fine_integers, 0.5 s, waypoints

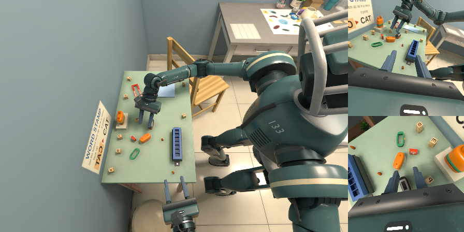R 566 -67 62, 19 60 -78, 96 -29 0, 37. L 414 201 128, 24 -93 -28, -97 -25 1, 49. Base. Camera 429 281 744, 0 -50 -86, -100 -4 3
56601,-6697,6206,-21235,-15741,-7507,3656,41424,20082,12790,16315,-12485,12139,4854,0,0,0

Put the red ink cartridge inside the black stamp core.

59862,-3102,7221,-24515,-12368,-8221,3724,41426,20083,12790,16314,-12484,12139,4854,2,-1,0
